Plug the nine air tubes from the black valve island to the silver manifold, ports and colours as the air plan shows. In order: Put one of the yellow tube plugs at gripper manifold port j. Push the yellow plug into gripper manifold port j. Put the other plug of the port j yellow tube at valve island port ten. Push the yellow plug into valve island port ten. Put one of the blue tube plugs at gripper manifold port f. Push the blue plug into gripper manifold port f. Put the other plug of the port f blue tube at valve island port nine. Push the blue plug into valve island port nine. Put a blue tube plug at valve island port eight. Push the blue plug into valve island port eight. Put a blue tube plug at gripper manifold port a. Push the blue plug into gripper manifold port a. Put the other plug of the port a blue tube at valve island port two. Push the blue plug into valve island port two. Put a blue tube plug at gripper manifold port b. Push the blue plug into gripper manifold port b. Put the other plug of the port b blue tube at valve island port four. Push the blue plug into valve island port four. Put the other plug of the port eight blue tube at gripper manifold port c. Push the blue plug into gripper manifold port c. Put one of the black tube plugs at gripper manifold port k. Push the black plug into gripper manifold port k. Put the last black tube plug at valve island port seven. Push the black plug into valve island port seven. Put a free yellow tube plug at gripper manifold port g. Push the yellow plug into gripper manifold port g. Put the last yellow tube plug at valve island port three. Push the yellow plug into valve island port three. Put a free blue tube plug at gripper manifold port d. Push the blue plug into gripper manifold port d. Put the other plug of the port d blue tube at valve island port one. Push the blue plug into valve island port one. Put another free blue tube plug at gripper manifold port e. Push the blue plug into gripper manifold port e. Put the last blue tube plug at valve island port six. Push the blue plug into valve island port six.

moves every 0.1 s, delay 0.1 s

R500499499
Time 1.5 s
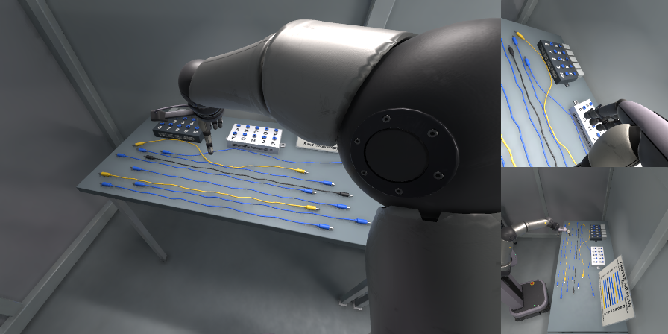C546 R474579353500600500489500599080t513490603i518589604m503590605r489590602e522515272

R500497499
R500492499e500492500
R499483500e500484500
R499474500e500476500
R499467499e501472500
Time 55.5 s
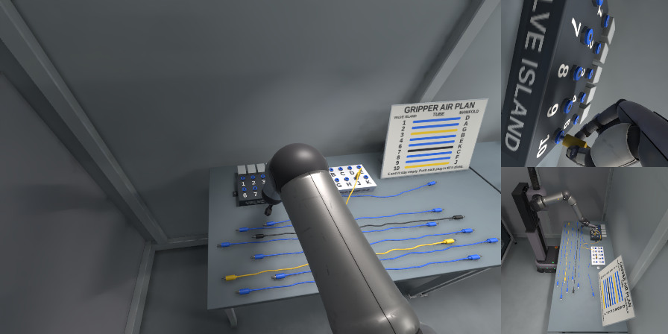C546 R533652379570561537453501588001t512529604i513550605m506537553r492536547e517559305

hold
R500502500t502511497i502488496
R500500500499500501500t500500501i500499500
R501498500496500507500t500498500i500501500
R502495500493500514500t501498500i500503500
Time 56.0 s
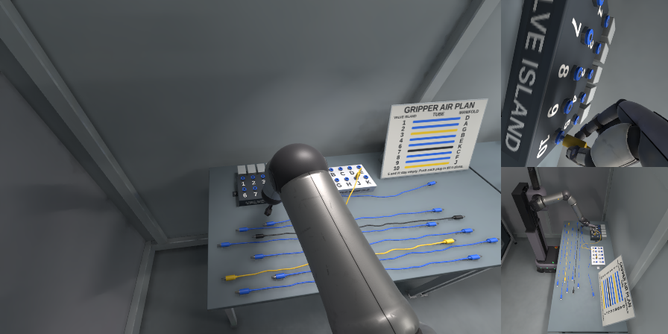C546 R533652379570561537453501588003t512528604i513550606m506537553r492536547e517559305

R503492501490500520500t501497499i500503499
R503490501488500523500
R503489501488500523500i499502500m500500501
R503489501488500524500t500499500m500499504r500499504
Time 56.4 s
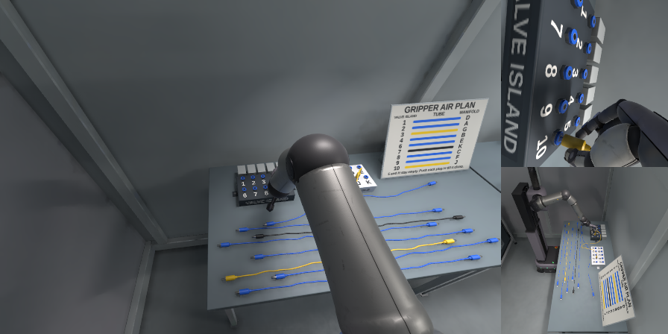C546 R533651379558575531453501588007t512525604i513553605m506537553r492536547e525554305

R503489502488500524500i500501500
R504490502488500524500m500498504r500499504
R504490502488500524500m500500505r500499504
R504491502488500522500r500499504
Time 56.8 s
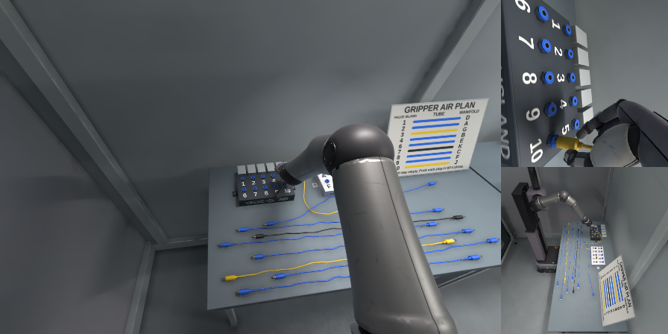C546 R533649379538590520452500588008t512524604i513555605m506536557r492535551e539550305

R502493501491500517500
R501495500m500500502
Rm500500502r500500501
hold
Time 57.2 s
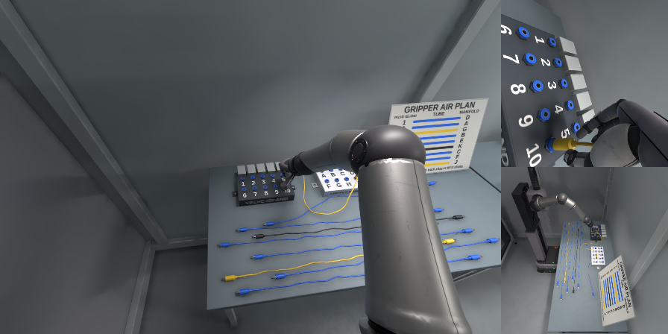C546 R534647379519598510453500588009t512524604i513555605m506536561r492534555e548550304

hold
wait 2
Rt500499500
Rt500504500i500496500
hold
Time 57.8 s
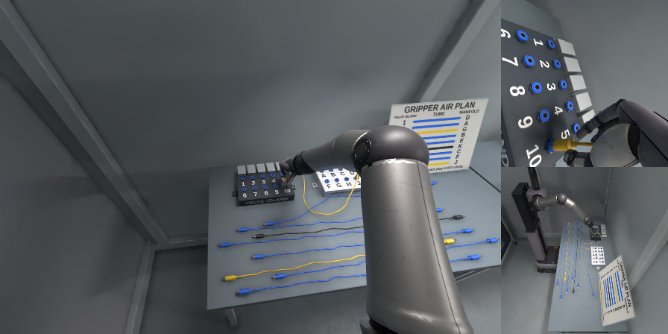C546 R534647379518598509452500588009t512524604i513555605m506536562r492534555e548550304

R499500499i500496500
Rt500503500i500496500
Rt500503500i500496500
hold
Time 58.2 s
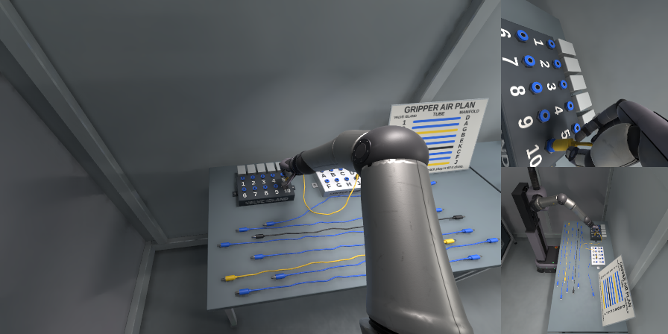C546 R534647379518598509453500588001t513529604i513549605m506536562r492534555e548551304

R499499499t501503500i501496499m500500499
Rt500501500i500499500m499500500
Rt501503499i501496499
Rt501508497i502491497m500500498r500500498
Rt501512496i502487495m500500497
Rr500500497
Rm500500497
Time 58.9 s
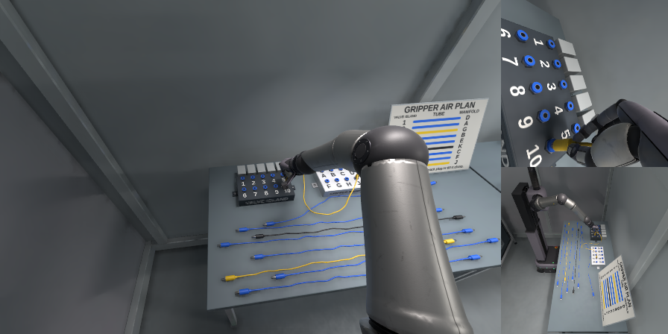C546 R534647379518598509453500588000t513532604i514546605m505536560r492534554e548551304

R499500499m500500497r500500498
R499501499r500500498
R499502499t501510497i502489496m500500497r500500498
R499507498
R499513498t501509497i502490496m500500497r500500498
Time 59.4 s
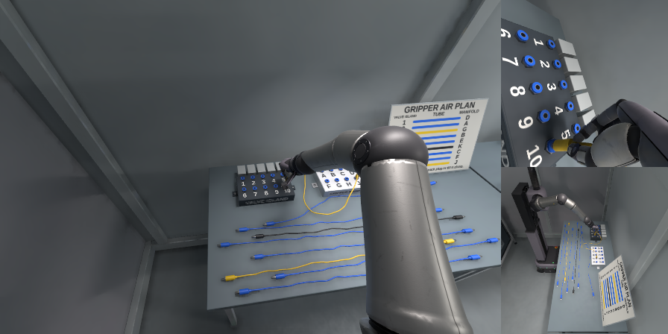C546 R534647380518598509453500588000t513531604i514546605m505536556r492534551e548551305

R500518498i501491497r500500498
R501519499t501507498i501492498m500501498
R501519499t502506498i501494498r500501499
R501515500m500501500
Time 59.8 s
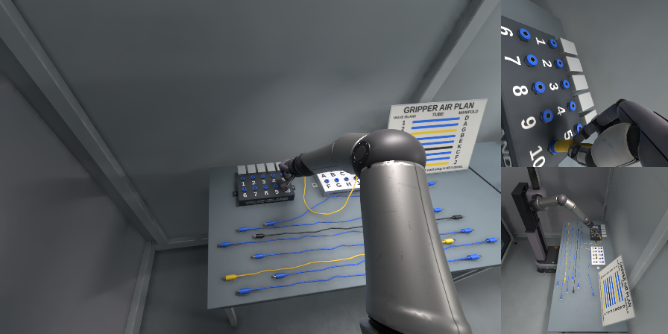C546 R534649380518598510453499588000t511530604i514545605m505537553r492534549e549553306

R501513499t502506499i501496499
R501508499m500500502
R501506499t502508498i501495498r500500501
hold
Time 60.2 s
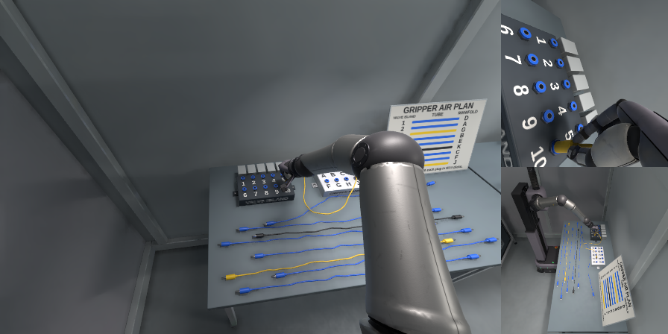C546 R534649381518598511453499588000t511530604i514545605m505537554r492535548e549553306

Ri501494498
Rt502506499i501496499
Rt502507498i501494498
hold
Rt501506499i500496499
R501505499t501504499i500497499
R501502499t501499500i499503500m500499503r500499503
R500495498t501494500i499508500m500500503r500499505
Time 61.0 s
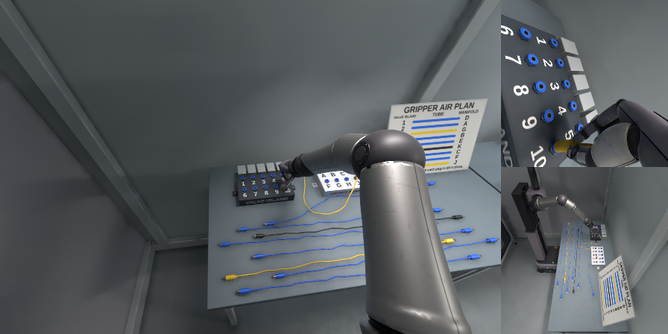C546 R534649380518598510453500588000t512530604i514545605m505537555r492535549e549553306

R498485498t501493500i499510500m500498504r500499506
R495471496t501493500i499510500m500499504
R492457495501502499500t500496500i499505500
R498450492501504498500t500499500
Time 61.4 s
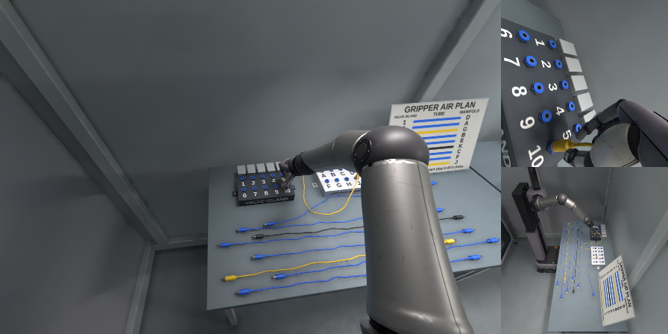C546 R533646379518598509452500588008t513524604i513554605m505536560r492534555e548549304

R510450489501507497500m500501501
R528460486501508496500i500499500m500501501
R545474484501508496500
R557486482501508497500
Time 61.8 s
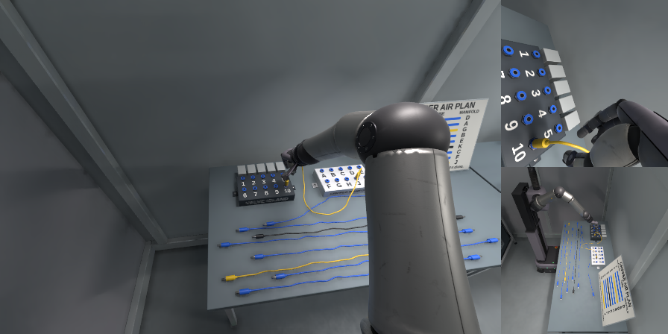C546 R535632376520597509457500590011t513523604i512556605m505536562r492534555e544538298

R564493482501508497500
R564496482501507497500
R561498483500507497500
R555498484500506497500
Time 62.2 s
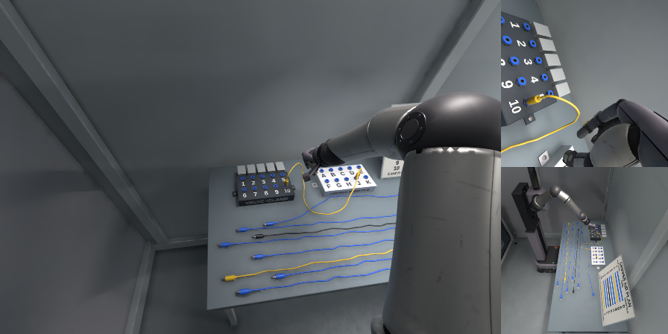C546 R553628372524597509465500594010t513523604i512556605m505537562r492534555e553533294

R549498486500506497500
R537498489
R522499493
R510499496
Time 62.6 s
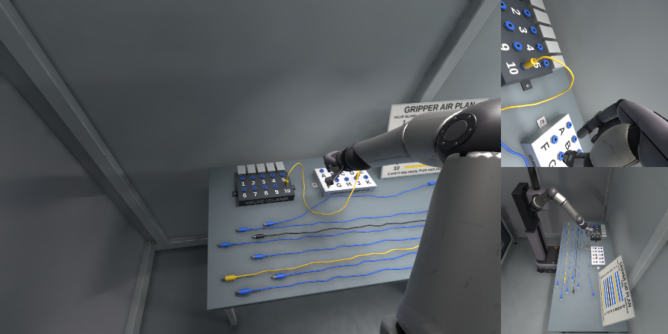C546 R570628367527596507471501596010t513523604i512556605m505537562r492534555e562533289

hold
hold
hold
B500499500
B498492500
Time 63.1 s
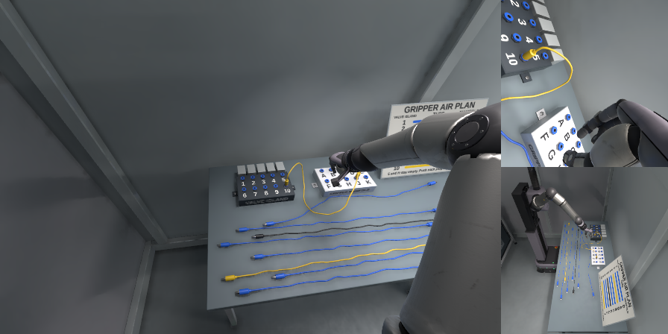C546 R572628366528596507471501596010t513523604i512556605m505537562r492534555e563533289

B495480500
B492465501
B490453501
B488444501
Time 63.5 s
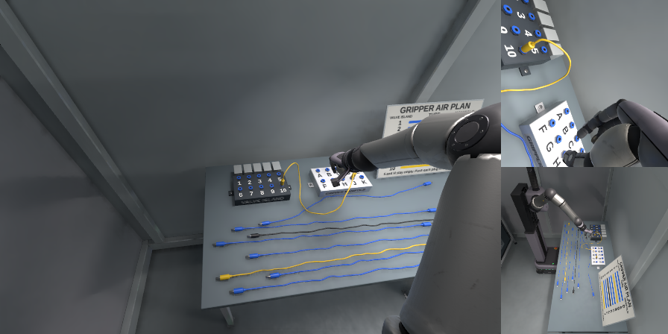C546 R573628366528596507471502596010t513523604i512556605m505537562r492534555e567533289

B486439501
B485437501
B486438501
B487442501
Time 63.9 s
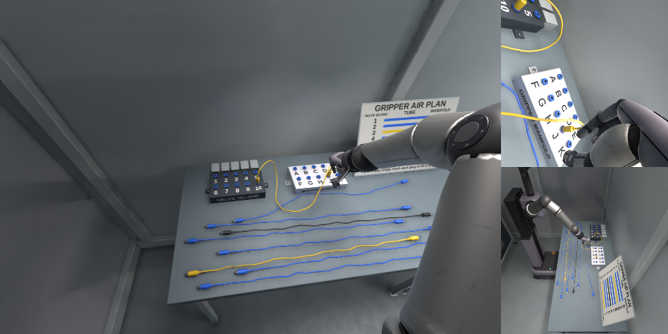C546 R572628366528596507471501596010t513523604i512556605m505537562r492534555e563533289

B489450501
B491461500
B494474500
B497488500
